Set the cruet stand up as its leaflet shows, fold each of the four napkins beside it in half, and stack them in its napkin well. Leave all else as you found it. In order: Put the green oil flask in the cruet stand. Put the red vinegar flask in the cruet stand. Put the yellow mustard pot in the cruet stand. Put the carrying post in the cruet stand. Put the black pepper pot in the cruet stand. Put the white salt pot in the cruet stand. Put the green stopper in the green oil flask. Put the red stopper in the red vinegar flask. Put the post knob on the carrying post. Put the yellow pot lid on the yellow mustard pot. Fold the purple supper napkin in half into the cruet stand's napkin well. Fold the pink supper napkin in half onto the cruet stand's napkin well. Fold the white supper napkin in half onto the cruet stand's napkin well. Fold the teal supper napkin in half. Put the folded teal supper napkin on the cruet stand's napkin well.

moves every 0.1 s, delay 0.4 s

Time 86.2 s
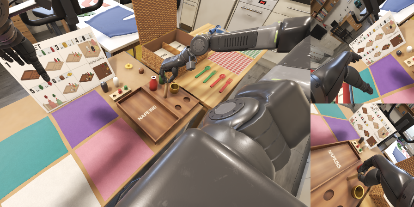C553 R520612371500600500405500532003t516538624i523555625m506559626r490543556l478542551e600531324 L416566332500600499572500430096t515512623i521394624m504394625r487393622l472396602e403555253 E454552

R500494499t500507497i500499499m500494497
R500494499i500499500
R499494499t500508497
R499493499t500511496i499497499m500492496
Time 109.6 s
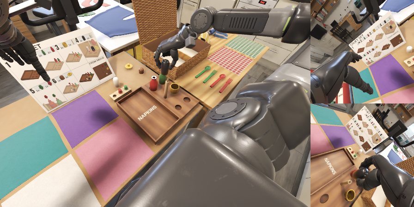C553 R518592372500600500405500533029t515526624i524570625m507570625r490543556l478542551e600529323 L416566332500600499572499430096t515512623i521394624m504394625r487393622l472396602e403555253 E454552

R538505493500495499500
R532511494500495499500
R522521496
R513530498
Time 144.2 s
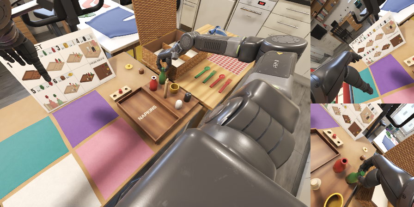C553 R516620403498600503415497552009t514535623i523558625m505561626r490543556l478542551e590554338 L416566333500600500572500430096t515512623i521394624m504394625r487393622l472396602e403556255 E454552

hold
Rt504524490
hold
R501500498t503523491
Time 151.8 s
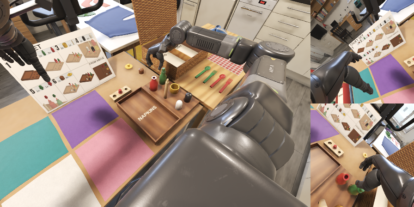C553 R502611396500600500418500557040t515519625i524574626m506574625r490540566l479539560e586562339 L416566332500600499572500430096t515512623i521394624m504394625r487393622l472396602e403556253 E454552

R462504486500504500500
R464510486500503500500
R467516486500503500500
R469522486500503500500
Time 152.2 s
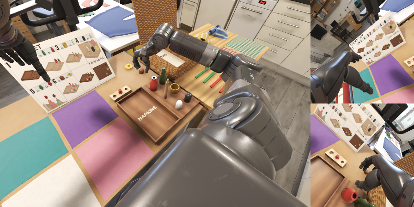C553 R486612391500600501421500561040t515519625i524574626m506574625r490540566l479539560e575575343 L416566332500600499572500430096t515512623i521394624m504394625r487393622l472396602e403556253 E454552

R471523487501503500500
R471525488501503500500
R474525489500503501500
R481527491500502501500
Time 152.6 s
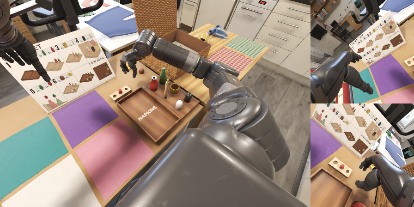C553 R471616386500600500424500565040t515519625i524574626m506574625r490540566l479539560e562584345 L416566332500600499572499430096t515512623i521394624m504394625r487393622l472396602e403556253 E454552

R490528494
R496524497
R500519498
R500509499
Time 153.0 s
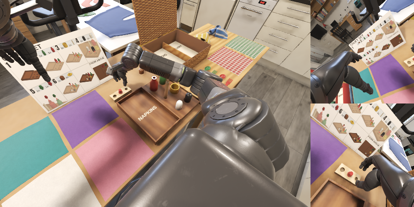C553 R459627381500600500427500568040t515519625i524574626m506574625r490540566l479539560e552592344 L416566332500600499572500430096t515512623i521394624m504394625r487393622l472396602e403556253 E454552

R500502499
hold
hold
R500502498t500507500i500494500m500495500
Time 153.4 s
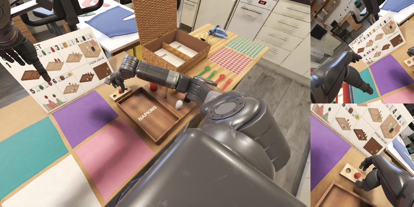C553 R456638380499600500427500569040t515519625i524574626m506574625r490540566l479539560e549596341 L417566332500600499572500430096t515512623i521394624m504394625r487393622l472396602e403556253 E454552

R501505498
R501506497i500494500m500495500
R500505498t500505499i499498499m500498499
R500504498t501511497i499495498m500495498r500500498l500500498
R500503499t499500500i500499500m500499500r500500501l500499500
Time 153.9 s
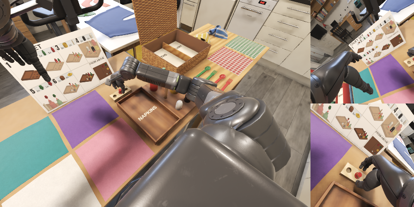C553 R456639380499600500427499569038t515520625i524573626m506573625r490540566l479539560e549597341 L417566333500600499572500430096t515512623i521394624m504394625r487393622l472396602e403556253 E454552

Rt500497501i500501501r500500501l500500501
Rm500501501r500500501l500500501
R500499499i500501500
Rt500506500i500494500m500495500
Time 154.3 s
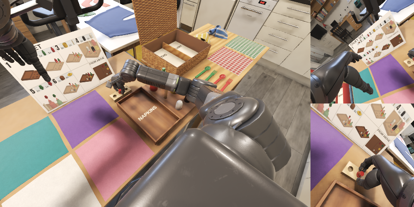C553 R456642380499600500427499569023t515529624i523567625m506568625r490540566l479539559e550598340 L417566333500600499572499430096t515512623i521394624m504394625r487393622l472396602e403556253 E454552

Ri500495500
Ri500495500m500495500
Rt500501500i500499500m500499500
Rt500507498i500496499m500497499r500500499l501500499
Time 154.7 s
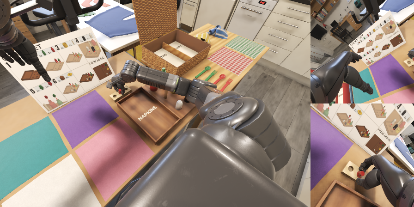C553 R456643380499600500427499569026t515526625i524567625m506567625r490540566l478539560e550598340 L416566333500600499572499430096t515512623i521394624m504394625r487393622l472396602e403556253 E454552

Rr500501498l501500498
Rt500508498i499496499m500497499r500500497
Rm500496498l500500498
Rt501507498i499496499m500495498r500500498l500501498
Rt501509498r500501498
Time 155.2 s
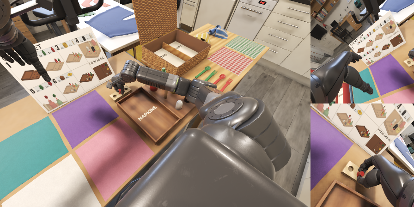C553 R456643380499600500427499569015t515532625i524562626m506563625r490540566l479539559e549598340 L417566333500600499572499430096t515512623i521394624m504394625r487393622l472396602e403556253 E454552

Rt501510497i500495499m499494498r500501498l500501498
Rt501511497m499493498r500501498
Rt501512496i499494498m499492497r500501498l500500498
Rt502514496i499494498m500492497r500501498
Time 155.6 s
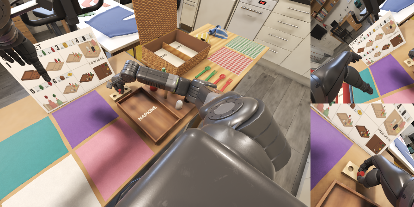C553 R456642380499600500427499569012t515534624i523560625m507563625r490540563l479539557e549598340 L416566333500600499572499430096t515512623i521394624m504394625r487393622l472396602e403556253 E454552

R500500499t502515495i499493497m500491496r500501497l500501498
Rt502513496i499495498m500492497l500501498
Rt501510497i499496499m500493497r500501497l500501498
Rt501511497l500501498
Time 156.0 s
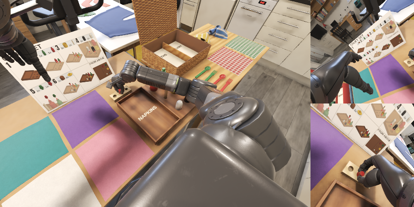C553 R456642380499600500427499569011t515534624i524559625m506562625r490541561l479540555e549598340 L416566333500600499572499430096t515512623i521394624m504394625r487393622l472396602e403556253 E454552

R500499498t501512496i499495499m500492497
R500493498
R501485498t501511497i499496499m499493498
R503475499t501509497m499494497r499500499
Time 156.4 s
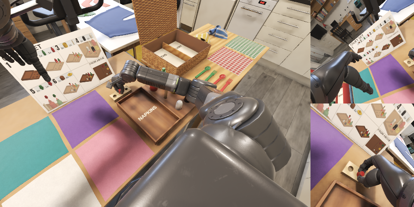C553 R456642380499600500427499569011t515534624i524559625m506562625r490542558l478541552e549598340 L416566333500600499572500430096t515512623i521394624m504394625r487393622l472396602e403556253 E454552

R506469500500499500500t501505499i499497499m500495498e505485509
R509464501500498499500t501504499i499498499m500496498r500500501l501499501
R512464502500497499500t501504499l501499502
R517466502500497500500t501504499i500498499r500499503
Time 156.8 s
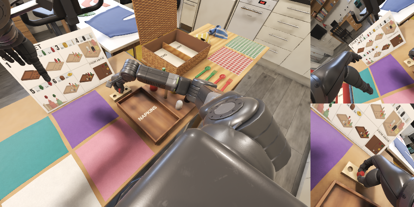C553 R456640380499600500427499569011t515535624i524560626m506563626r490543556l478542551e550597340 L417566333500600499572499430096t515512623i521394624m504394625r487393622l472396602e403556253 E454552

R522470503500496500500t501505499l500499502
R528476504500496500500t501506498i500497499m500495498
R533482505500496500500t501507498
R536486505500496500500r500501499l500501499
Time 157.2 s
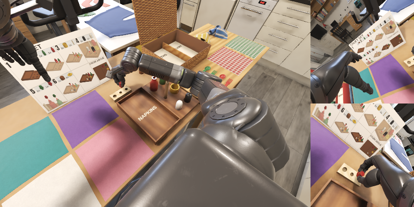C553 R460627381500600500426500567012t515534624i523560625m506562626r490543557l478541552e553591344 L417566333500600499572500430096t515512623i521394624m504394625r487393622l472396602e403556253 E454552

R537488505500495500500i499497499r500501498
R537488505499495500500t501508498i499496499m500494498l501501498
R538488505499496500500r500501498
R538491505500496500500l500500499
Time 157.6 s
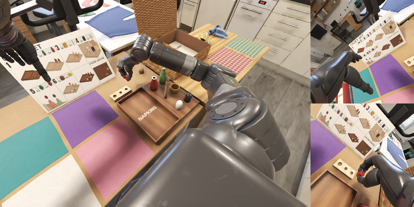C553 R471617383500600501422499563012t515534624i524560625m506562625r490542559l478540554e564584344 L416566332500600499572499430096t515512623i521394624m504394625r487393622l472396602e403556253 E454552

R537495504500496499500m500494497
R535498504500497500500t500507498i500497499m500495497
R531502503500497500500t500506498
R520507502i499498500m500495498r500499501
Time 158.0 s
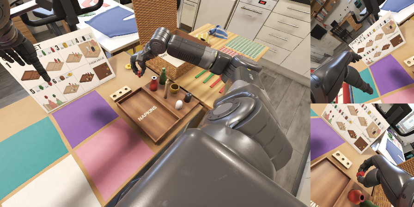C553 R486612385500600500418500558011t515534624i524560625m506562626r490543557l479542552e578573342 L416566332500600499572499430096t515512623i521394624m504394625r487393622l472396602e403556253 E454552

R509511500l501500501
R503508499t501508498i499497499
Rl501500500
Rt501507499r500500499
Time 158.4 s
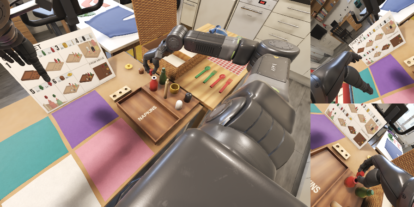C553 R501612387500600500415500553012t515534624i524559625m506562625r490543556l478541551e589556337 L416566332500600499572499430096t515512623i521394624m504394625r487393622l472396602e403556253 E454552

hold
Ri500498499
Rt501506498
R499499499t501504499i500499500m499496499r500500502l500499501
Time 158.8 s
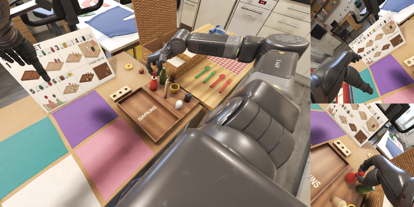C553 R503615388500600500415500553012t515534624i524559625m507562625r490542558l478541552e590553337 L416566332500600499572499430096t515512623i521394624m504394625r487393622l472396602e403556253 E454552

R499500499l500499502
R499501499m500496498r500499503
R499502499t500504499l501500502
R499502499t500503499m500497498
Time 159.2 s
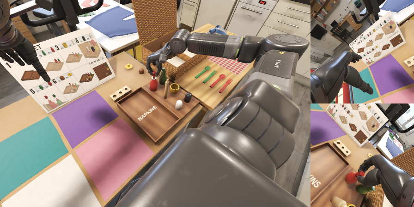C553 R503615388500600500415500553012t515534625i524560625m507562626r490542557l479541552e590553337 L416566332500600499572500430096t515512623i521394624m504394625r487393622l472396602e403556253 E454552

R500503499i500499500m500498499r500500501l501500502
R500503498t500503499r500500502
R500503498t500504499m500497499
R500505498t500505499i499499499
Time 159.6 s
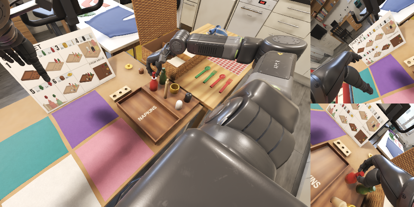C553 R503616388500600500415500553012t516533625i524560626m506562625r490541560l478540554e590554337 L416566332500600499572499430096t515512623i521394624m504394625r487393622l472396602e403556253 E454552

R500498499t500506498i499498499m500496498r500500499l500500499
Rr500500498
Rm500495498r500500497l500500498
hold
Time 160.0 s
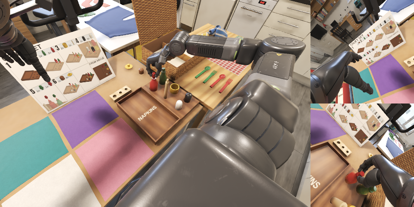C553 R503618388500600500415500553012t515533624i524560626m506562625r490541562l479540556e590555337 L416566333500600499572500430096t515512623i521394624m504394625r487393622l472396602e403556253 E454552

hold
hold
R500498498t501513496i499495498m499492497
Rt502523491i498489496m499487494
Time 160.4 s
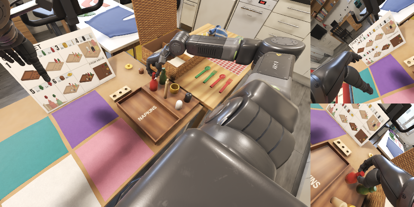C553 R503617388500600500415500553012t515533624i524560625m507562625r490541560l479540554e590555337 L416566333500600499572499430096t515512623i521394624m504394625r487393622l472396602e403556253 E454552

Rt504532486i497485494m499483492r499501499l500501499
Rt504530487i498487495r499501498l500501498
Rt503521492i499491497m499486493
R500500498t503519493i499491497r500501498l500501498
R501502498t502517494i498492497m499486493
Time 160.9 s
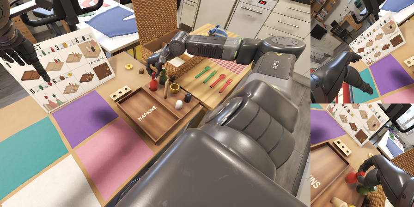C553 R503618388500600500415500553010t515535624i523558625m506562625r490541559l479540554e590555337 L416566332500600499572499430096t515512623i521394624m504394625r487393622l472396602e403556253 E454552

R501504498t502515495i498494498m500487494
R501506498t503517494i498493498m500486494
R501508497t503519493m500486493
R502509497t503520492i498491497m500485492
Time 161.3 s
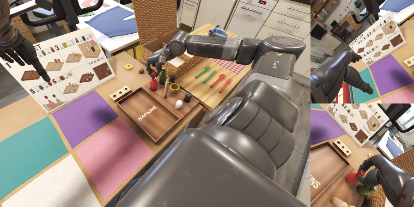C553 R503618388500600500415500553009t515536624i524558625m506563626r490542557l478542551e590555337 L416566332500600499572500430096t515512623i521394624m504394625r487393622l472396602e403556253 E454552

R502510497
R502509497t504519493i499492497
R502509497
R502508497
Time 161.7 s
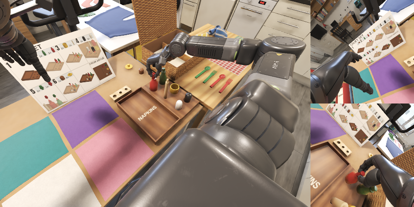C553 R503618388499600501415499553009t515536624i523558625m506563626r490543556l478542551e590555337 L416566333500600499572500430096t515512623i521394624m504394625r487393622l472396602e403556253 E454552

R502508497
R502509496
Rt504520492i498491497m498483492
Rt505521492m498482492
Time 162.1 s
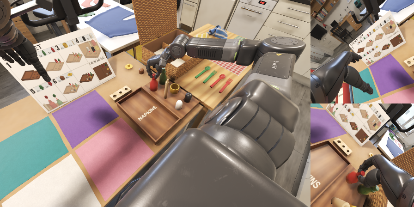C553 R503620388499600501415499553009t514536624i524558625m507563626r490543556l478542551e590555337 L416566333500600499572500430096t515512623i521394624m504394625r487393622l472396602e403556253 E454552

hold
Rt505522492
Rt505521492
R503510497
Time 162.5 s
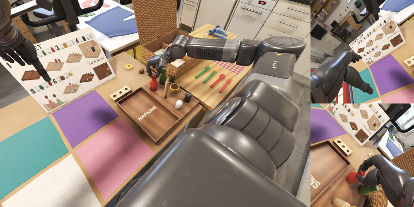C553 R503620388499600502415498553009t514536624i524557625m506563625r490543556l478542551e590555337 L416566333500600500572500430096t515512623i521394624m504394625r487393622l472396602e403556253 E454552

R503512497t506520492m500484493
R503513497
R503514497t503521491m500487495
R503516496
R503517496
Rt504524490i497490496m499485495
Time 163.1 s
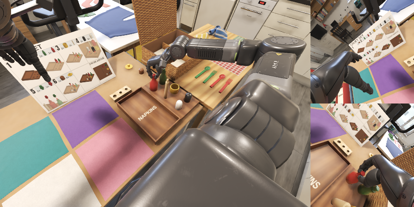C553 R503620388498600502415497553009t515536624i524557625m506563625r490543556l478542551e590555338 L416566333500600500572500430096t515512623i521394624m504394625r487393622l472396602e403556254 E454552

Rt504526489m499484494
Rt504527488i497489495
hold
hold
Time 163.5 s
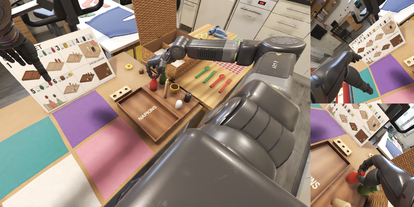C553 R503621388498600503415497553009t514536623i524556625m506563625r490543556l478542551e590555338 L416566333500600500572500430096t515512623i521394624m504394625r487393622l472396602e403556254 E454552

Rt505528488
Rt505529487i497488495
hold
Rt505528488
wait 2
R503515497
R503511498
R502507498
R501502499
R500498499t503521492i498491497m500488496
R500498499t501507498i499497499m500496499
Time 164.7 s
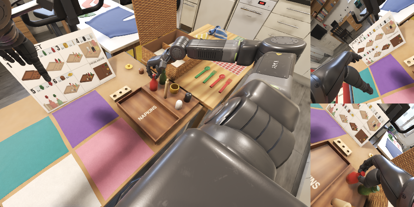C553 R503621388498600503415497553009t514536623i524557624m506563625r490543556l478542551e590555338 L416566333500600500572500430096t515512623i521394624m504394625r487393622l472396602e403556254 E454552

R500498499t500499500i500500499m500500499
Rt500498500i500501500m500501499
Rt500498500i500502500m500502500
Rt500497500i500502500m500503500
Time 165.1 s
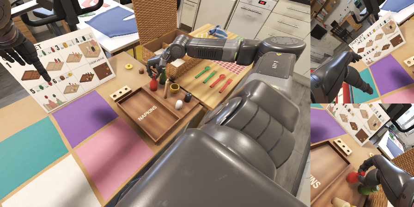C553 R503620388499600501415499553009t514537623i524557625m506563626r490543556l478542551e590555337 L416566333500600499572500430096t515512623i521394624m504394625r487393622l472396602e403555253 E454552

Rt500493500i500507500m500506500r500499501l500499501
Rt501490500i500512500m500507500r500499504
Ri500509500m500504500l501498505
Rm501500500r500499507l501499503
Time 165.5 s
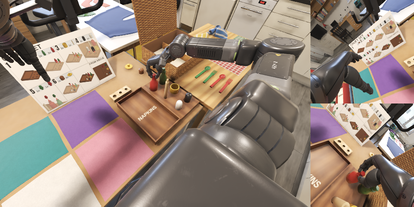C553 R503620387500600500415500553013t513534624i524559625m506565625r490543556l478542551e590555337 L416566332500600499572500430096t515512623i521394624m504394625r487393622l472396602e403556253 E454552

R499498498t501496501i500503501m501500500r500499505l501499506
R499493498t501493501i500507501m500506500r500499505
R500487499m500506500r500500502l500499504
R500480500r500500502
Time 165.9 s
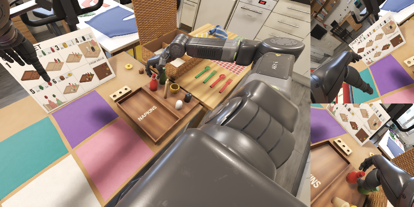C553 R503620387500600500415500553030t514525624i524569625m506572625r490542559l478541553e590556337 L416566332500600499572500430096t515512623i521394624m504394625r487393622l472396602e403556253 E454552

R499475500
R497474502
R496476504
R497485503
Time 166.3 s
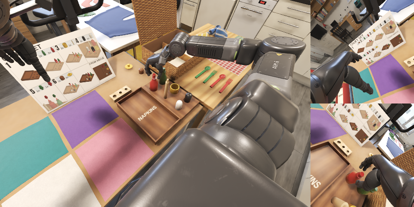C553 R503617387500600500415500553041t515519625i524575626m506575625r490540565l479539558e590554337 L416566332500600499572499430096t515512623i521394624m504394625r487393622l472396602e403556253 E454552

hold
hold
hold
B504500500
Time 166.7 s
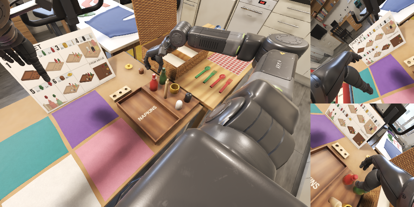C553 R502608389500600500415500553044t515517625i524577626m506577625r490540566l478539559e590554337 L416566333500600499572500430096t515512623i521394624m504394625r487393622l472396602e403556253 E454552

B515500500
B530500500
B541500500
B544500501
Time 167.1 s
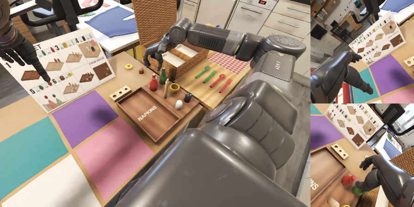C553 R502606389500600500415500553044t515517625i524577626m506577625r490540566l478539559e590555337 L416566332500600499572500430096t515512623i521394624m504394625r487393622l472396602e403556253 E454552

B539501501
B527501500
B512500500
hold
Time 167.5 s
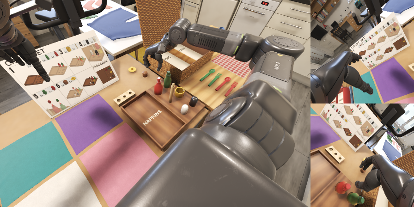C553 R501607390500600500415500553044t515517625i524577626m506577625r490540566l478539559e590555337 L416566333500600500572500430096t515512623i521394624m504394625r487393622l472396602e404556252 E454552

hold
hold
hold
hold
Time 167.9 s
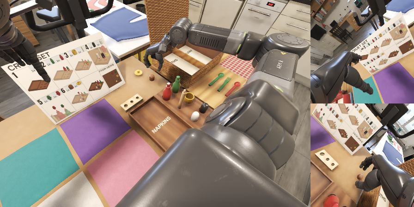C554 R503607388500600500415500553044t515517625i524577626m506577625r490541566l478539559e592553335 L417567331500600499572499430096t515512623i521394624m504394625r487393622l472396602e404555251 E454552

hold
hold
hold
R500501504500503500500t500498500i500502500m500502500
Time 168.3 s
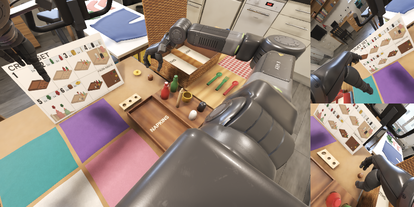C553 R502607389500600500415500553044t515517625i524577626m506577625r490541566l478539559e589555338 L416566333500600499572500430096t515512623i521394624m504394625r487393622l472396602e402556253 E454552

R498505512500506500500t500492500i500508500m500508500
R496509519500509500500t500491500i500508500m500508500
R496511524500512500500
R496513528500514500500
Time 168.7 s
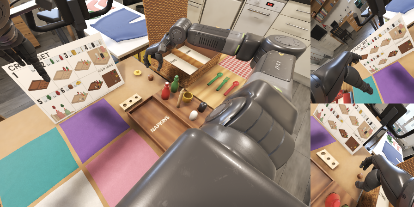C553 R502607389500600500415500553044t515517625i524577626m506577625r490541566l478539559e590555337 L416566332500600499572500430096t515512623i521394624m504394625r487393622l472396602e402556253 E454552

R496514530501515500500m500501500
R496518529501515500500
R497522526501514500500
R498527520501511500500
